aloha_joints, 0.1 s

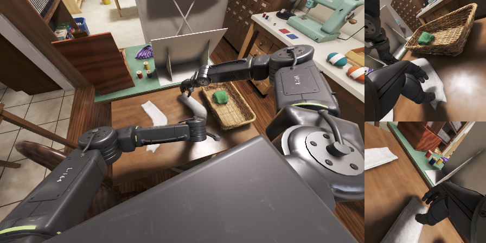R joints 84 54 -115 88 66 -25 35, 577 -268 54, -2 5 -100, 95 31 0, 33, tips 13 17 105, 18 62 106, 3 63 106, -10 63 102, -23 65 92. L joints 59 -9 -100 95 24 -74 76, 328 -229 56, -3 -4 -100, -79 61 0, 33, tips 13 -16 105, 17 -62 105, 3 -62 105, -10 -63 102, -24 -65 91. Torso joints 714. Base. Head -25 59. Camera 115 -31 608, 46 -21 -86, -42 -91 0
[1.031, -0.154, -1.748, 1.658, 0.421, -1.290, 1.322, 0.41, 0.013, -0.016, 0.105, 0.017, -0.062, 0.105, 0.003, -0.062, 0.105, -0.010, -0.063, 0.102, -0.024, -0.065, 0.091, 1.459, 0.941, -2.005, 1.543, 1.154, -0.435, 0.610, 0.41, 0.013, 0.017, 0.105, 0.018, 0.062, 0.106, 0.003, 0.063, 0.106, -0.010, 0.063, 0.102, -0.023, 0.065, 0.092, 0.714, 0.000, 0.000, 0.000, -0.434, 1.037]

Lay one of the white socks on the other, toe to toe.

[0.930, -0.140, -1.741, 1.601, 0.338, -1.249, 1.268, 0.42, 0.013, -0.016, 0.105, 0.017, -0.062, 0.106, 0.003, -0.063, 0.106, -0.010, -0.063, 0.102, -0.023, -0.065, 0.091, 1.395, 0.902, -2.011, 1.476, 1.103, -0.377, 0.655, 0.42, 0.013, 0.016, 0.105, 0.018, 0.063, 0.105, 0.004, 0.063, 0.105, -0.010, 0.062, 0.102, -0.023, 0.064, 0.092, 0.713, 0.000, 0.000, 0.000, -0.433, 1.037]
